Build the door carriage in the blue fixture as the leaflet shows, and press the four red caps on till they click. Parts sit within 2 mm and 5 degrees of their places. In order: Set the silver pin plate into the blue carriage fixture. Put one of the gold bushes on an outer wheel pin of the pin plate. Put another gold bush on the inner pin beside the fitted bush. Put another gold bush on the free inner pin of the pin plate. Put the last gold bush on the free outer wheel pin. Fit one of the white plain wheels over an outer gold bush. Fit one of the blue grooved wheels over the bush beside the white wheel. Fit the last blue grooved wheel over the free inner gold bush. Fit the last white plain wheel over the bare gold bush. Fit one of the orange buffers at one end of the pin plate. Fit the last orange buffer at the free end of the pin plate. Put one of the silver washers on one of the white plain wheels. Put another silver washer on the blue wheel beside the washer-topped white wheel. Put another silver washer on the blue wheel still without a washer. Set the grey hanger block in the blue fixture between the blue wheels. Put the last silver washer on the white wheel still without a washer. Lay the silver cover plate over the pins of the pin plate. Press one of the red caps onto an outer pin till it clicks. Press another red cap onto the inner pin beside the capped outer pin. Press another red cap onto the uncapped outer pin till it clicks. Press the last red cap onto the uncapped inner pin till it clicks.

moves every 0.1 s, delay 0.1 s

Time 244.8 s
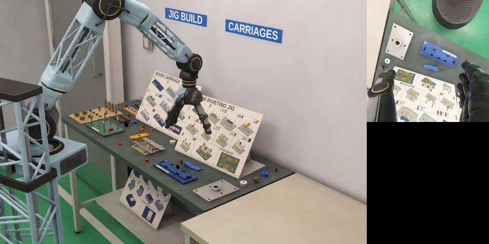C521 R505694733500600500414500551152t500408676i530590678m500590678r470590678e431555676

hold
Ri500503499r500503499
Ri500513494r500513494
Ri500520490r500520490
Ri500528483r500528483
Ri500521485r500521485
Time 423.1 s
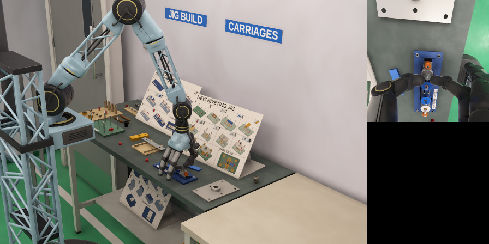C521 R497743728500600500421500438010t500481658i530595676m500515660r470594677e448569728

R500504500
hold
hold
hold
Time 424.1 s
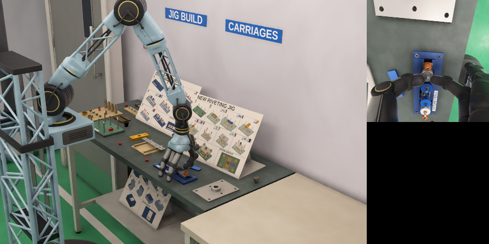C521 R497744728500600500421500438012t500481658i530595676m500516660r470594677e448570728

R500499500t500498500i500517491m500504500r500519489
R500497500i500517490r500522486
R500492500i500515490r500516489
R499486501i500513490r500512491
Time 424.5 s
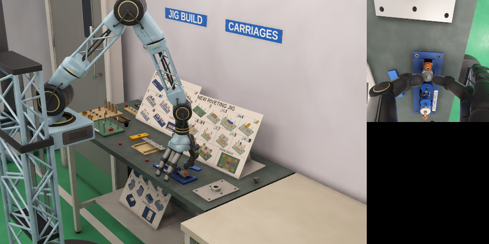C521 R497743728500600500421500438018t500478658i530612666m500519660r470615665e447569728

R496484507500497500500r500507494
R491485515500493500500i500505496
R483488530500486501500r500503497
R475490543500479501500i500501499r500504496
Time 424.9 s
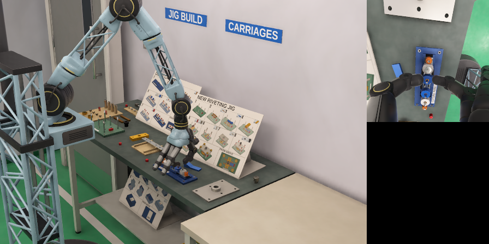C521 R495737732500600500426500433018t500478658i530624657m500520660r470621660e442564731

R470492554500474501500e485488522
R467493558500472501500r500505496e485489524
R466493559499472502500r500503497e486491526
R466494560499472502500r500503497
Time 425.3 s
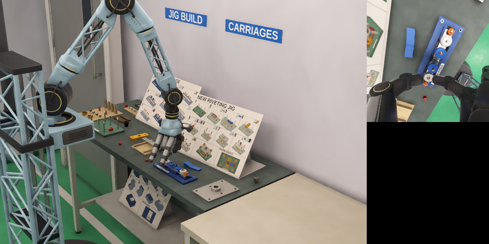C521 R482734754499600499456499410018t500478658i530624657m500520660r470623658e435559742

R467494560500471501500r500501499
R466494560500471501500
R466494560500472501500e487496526
R466495560499472502500e489498525
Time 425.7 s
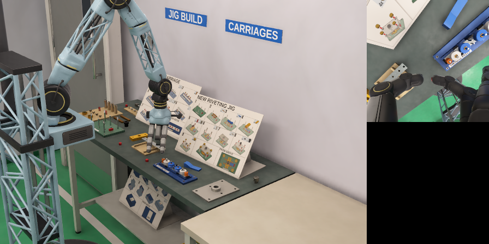C521 R466731783498600497502497400018t500478658i530624657m500520660r470625657e429556755

R466495559499471502500e490500526
R466495560499471501500e490500526
R466495560500472501500
R466495559500472501500
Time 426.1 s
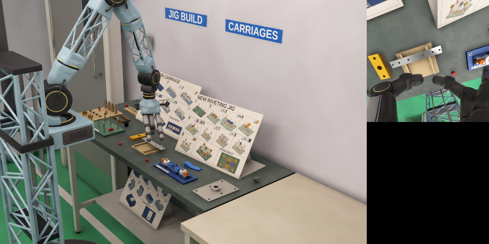C521 R453729805499600494538495408018t500478658i530624657m500520660r470625657e424556767

R466495560499471501500
R466494560499471500500e494506527
R466494560499472500500e497508526
R466495559500472500500
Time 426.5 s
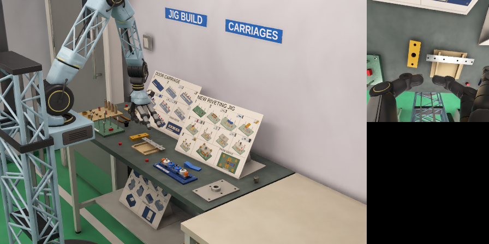C521 R438726833501600492576494436018t500478658i530624657m500520660r470625657e421559779

R466495560500472500500
R466495560499472500500
R467495559499471500500e500516529
R468496560500471500500e502519529
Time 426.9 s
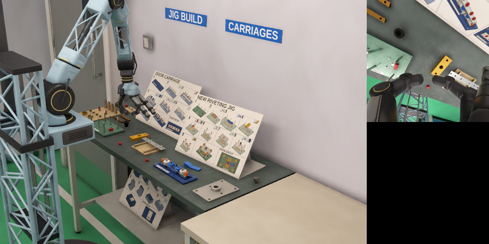C521 R423724858505599491596493473018t500478658i530624657m500520660r470625657e419564792

R469496561500472500500e500520531
R469497561500472500500e498521533
R471498561500472500500e499524534
R473499561501472500500e499527534
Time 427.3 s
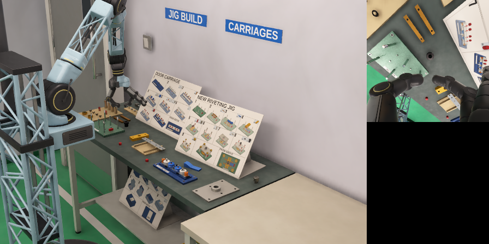C521 R411723884508599493599493515018t500478658i530624657m500520660r470625657e419574806

R479501562501473500500e501531533
R486504562501475500500e503534533
R499508557501479501500e508536529
R511512551502483502500e512538524
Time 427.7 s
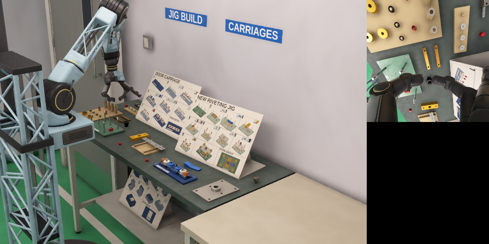C521 R404724907509599496588493546018t500478658i530624657m500520660r470625657e421589820

R525519547502488504500e518544521
R536524545502491505500e522549520
R542529538502495505500e522549516
R540529529502498504500e519545512
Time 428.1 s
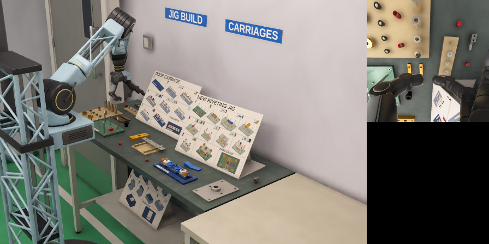C521 R415732927504600498579498561018t500478658i530624657m500520660r470625657e429609829

R530527518
R520524510502501501500
R510520504
R505514501
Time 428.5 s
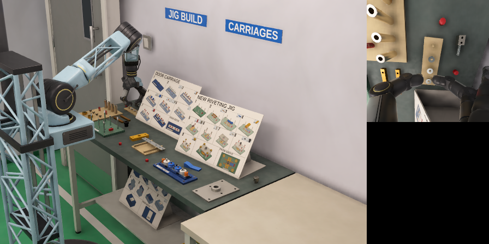C521 R425743935500600500579500561018t500478658i530624657m500520660r470625657e432621832

R502508500500500500500
hold
hold
R500499499
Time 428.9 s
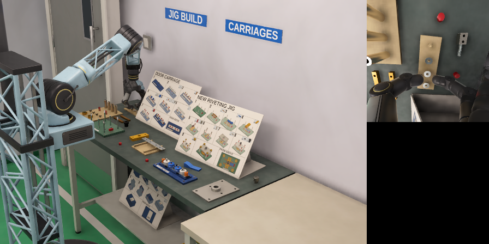C521 R426746935500600500579500561018t500478658i530624657m500520660r470625657e432622833

hold
R500504499
R499508499
R499509500
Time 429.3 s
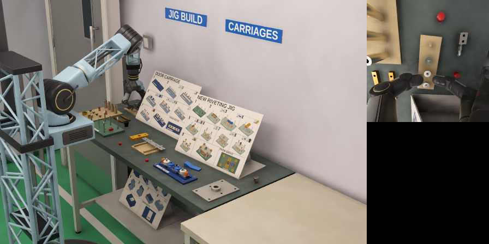C521 R426747934500600500579500561018t500478658i530624657m500520660r470625657e432623833

R499506500
R500503500
hold
hold
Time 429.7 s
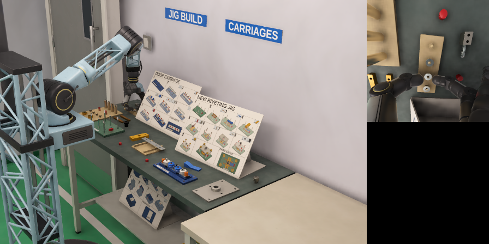C521 R426750934500600500579500561018t500478658i530624657m500520660r470625657e432624833

hold
Rt500503500m500496500
Rt500505500m500495500
Rm500495500
Rt500504500m500495500
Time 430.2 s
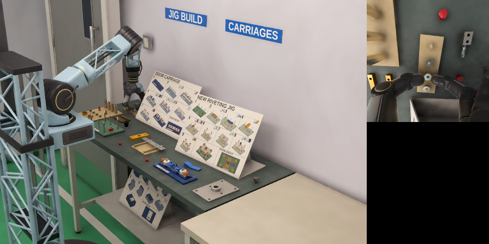C521 R426750934500600500579500561011t500482658i530624657m500516661r470625657e432624833

Rt500499500m500499499
Rt500500498i500498502m500496497r500497502
Rt500502498i500493506m500493496r500493506
Rt500504497i500493506m500493496r500493506
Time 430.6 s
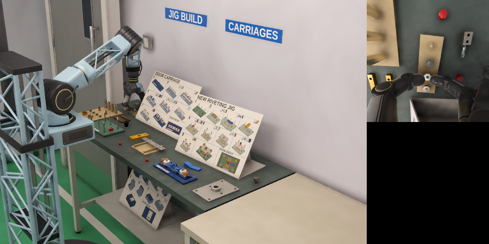C521 R426750934500600500579500561011t500481658i530622659m500515660r470622659e432624833

Ri500492506r500492506
Rt500505498i500492506m500492497r500492506
Ri500492506r500492506
Ri500492505r500492505
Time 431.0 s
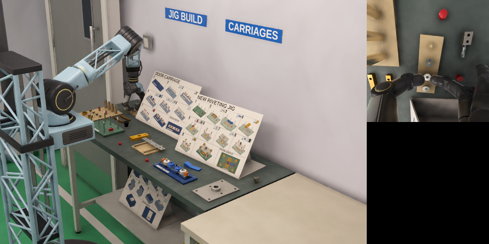C521 R426750934500600500579500561010t500481658i530612667m500515660r470612667e432624833

Ri500492505r500492505
R500495500t500505497i500492505r500492505
R500488500i500492505r500492505
R498481498r500493504e501488494
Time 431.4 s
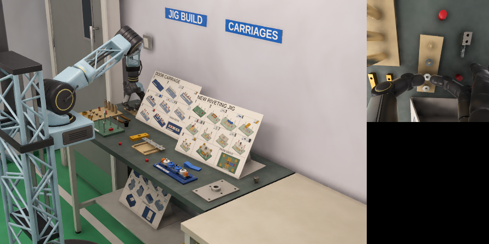C521 R426747934500600500579500561010t500481658i530601674m500515661r470601674e432622833

R494477496e500484493
R484473490500500498500e495474492
R470468482500501496500
R460467470499504496500
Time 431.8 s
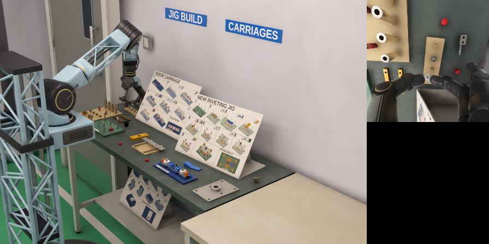C521 R417735929504600500580497560010t500481658i530600675m500515661r470598675e430611829

R458470461499507496500r500498500
R465476455499510496500e479452480
R475481453499513497500r500498501e484458478
R489487448498518498500e489462475
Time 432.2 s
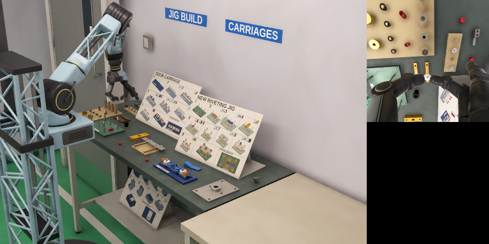C521 R404726913509600499587493549010t500481658i530599675m500515661r470596675e421590821

R503492441498524499500e493463471
R514496436499528500500e498466467
R523499435499530501500e501469465
R529501435499530501500e503473465
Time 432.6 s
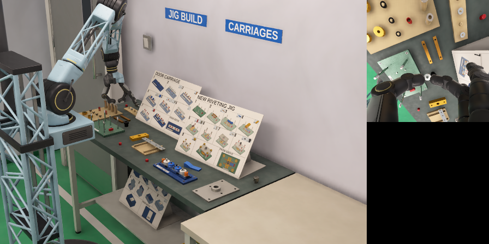C521 R410724884508600495599492508010t500481658i530599675m500515661r470596676e418575808

R531503437500530501500e504476465
R532503437500531501500
R533504437500531502500
R533504438500530501500
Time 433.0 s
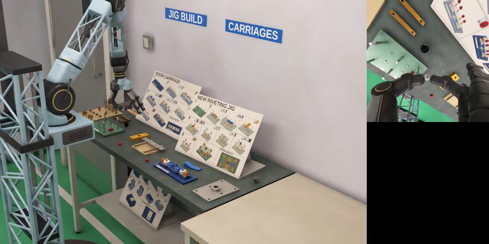C521 R423725857504600493593494464010t500481658i530599675m500515661r470596676e419565793

R534504439500530501500e505485468
R534504439501530501500e506488468
R535505439501530500500e506489469
R535504439500530500500
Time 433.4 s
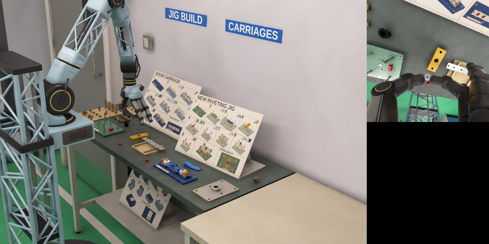C521 R437727832500600494569496428010t500481658i530599675m500515661r470596676e421559779

R535504440500529500500
R535505440501529500500
R534505439501530499500e508496471
R534505439500530499500
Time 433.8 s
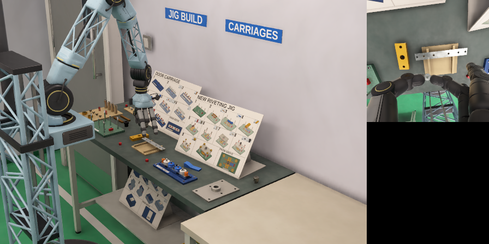C521 R450728809498600496537497407010t500481658i530599675m500515661r470596676e424556767

R535505439500529500500
R535505440501529499500
R534505439501530499500
R534505440500530499500e513503472
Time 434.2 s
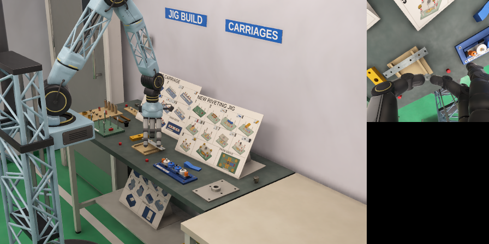C521 R466731780497600499488499401010t500481658i530599675m500515661r470596676e428556754

R535506440500529499500e514505472
R534506440500529498500e514506473
R534506440500530498500e513506474
R533506442500529498500e514508476
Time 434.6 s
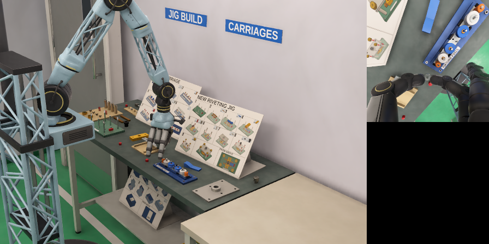C521 R479733758498600500452500412010t500481658i530599675m500515661r470596676e435558742

R532507444499527499500e514510478
R528507452499523499500
R522508461499519499500
R514510474500513499500
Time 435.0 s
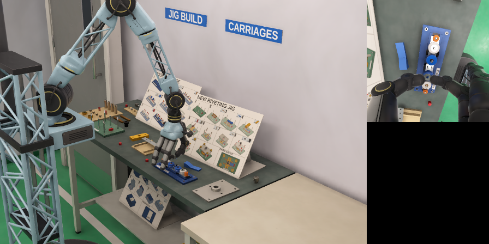C521 R490737738499600501425500434010t500481658i530599675m500515661r470596676e440563733

R507511488500506499500
R502510497499502499500
hold
R499501501
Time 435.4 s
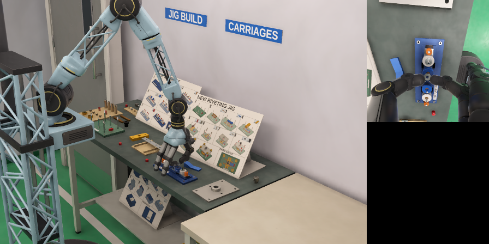C521 R492740735500600500421500439010t500481658i530599675m500515661r470596676e444565732

hold
hold
R500501500
R499502499
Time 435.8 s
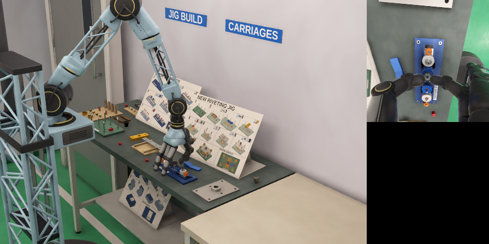C521 R492740734500600500421500439010t500481658i530599675m500515661r470596676e444565732

R499504499
R499505500
R499505500
R499505500t500505498m500492495r500499500
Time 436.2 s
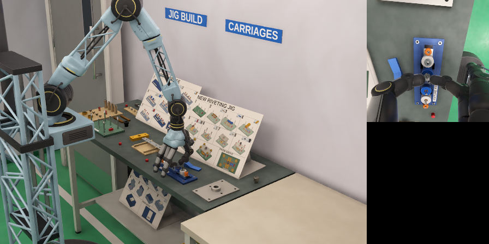C521 R492742734500600500421500439009t500482658i530599675m500514660r470596676e445567732

R500505500
R500505500
R500503500
hold
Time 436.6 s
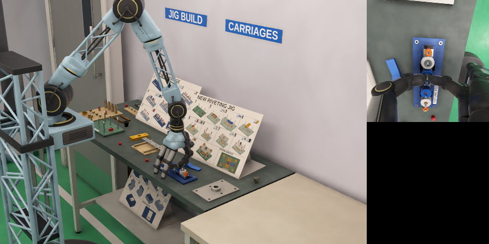C521 R492744734500600500421500439009t500481658i530599675m500514660r470594676e446568732

hold
hold
hold
Rm500493497
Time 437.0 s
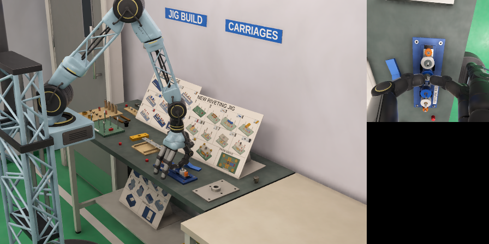C521 R492744734500600500421500439009t500481658i530599675m500514660r470594676e446568733

Rt500503499m500497499
Rt500499500m500499500
Rm500501500
hold
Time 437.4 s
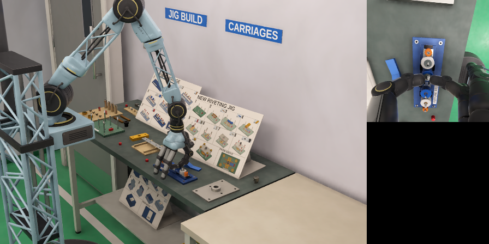C521 R492744734500600500421500439010t500481658i530599675m500514660r470594676e447568733

Rt500498500i500503498m500503500r500504498
Rt500497500i500514491m500505500r500516491
Ri500515490m500505500r500517491
R500498500i500516489r500516490
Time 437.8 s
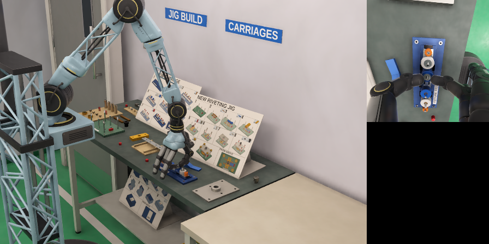C521 R492744734500600500421500439016t500478658i530610668m500518660r470607670e447568732

R500491500i500513490r500514490
R499485502i500510492r500512490
R496483508500498500500r500509493
R491486518500495500500r500505496e486489506
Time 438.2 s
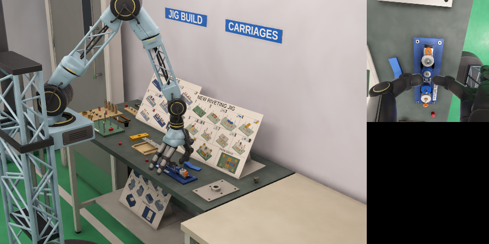C521 R491738736500600500422500437019t500478658i530623658m500520660r470623658e442564733

R482489535500491500500e486489516
R474491550500487501500i500501499e485489527
R470493560499485501500e485490535
R469496563499484500500
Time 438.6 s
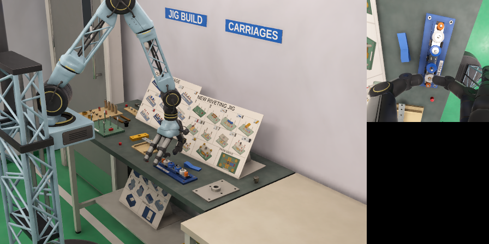C521 R482735754500600499433499426019t500478658i530624657m500520660r470624657e436560744

R468497564500484500500
R467497564500484501500
R468497564500484501500e484497534
R468498563500484501500e484499533
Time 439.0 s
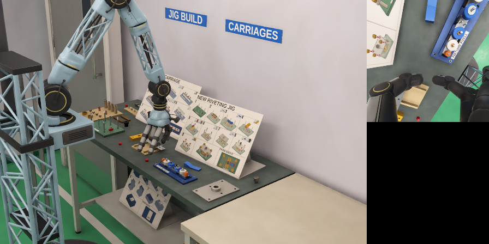C521 R467734785500600498455498411019t500478658i530624657m500520660r470624657e429558760

R468498563500483500500e484500533
R468497564500484500500e484500533
R468497564500484500500e484502533
R467498564500484500500e484504532
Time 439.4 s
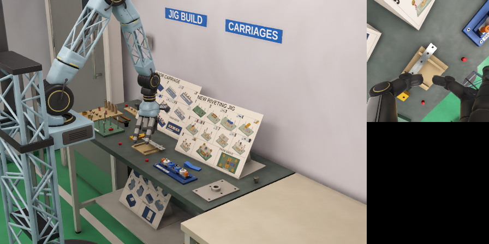C521 R455733808500600497474498403019t500478658i530624657m500520660r470624657e422558775

R467498563500484500500
R468498563500484501500
R468498563500483501500
R468498564500484500500e488509529
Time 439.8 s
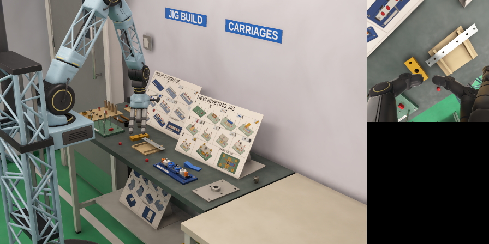C521 R440732838501600496502496400019t500478658i530624657m500520660r470624657e415560789

R468498564500484500500e489511529
R468498564500484500500e490513529
R468498563500484500500e490514529
R468498563501484500500e490516530
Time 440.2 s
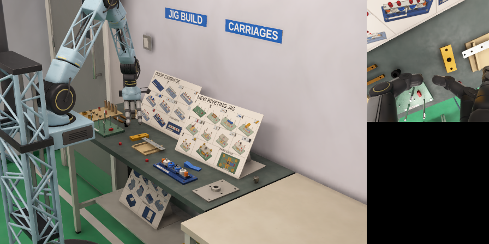C521 R428731862502600495522495403019t500478658i530625657m500520660r470624657e410566802

R469499564501483500500e491518530
R470499564501483499500e491520531
R470499564500484499500e492523531
R470499564500484500500
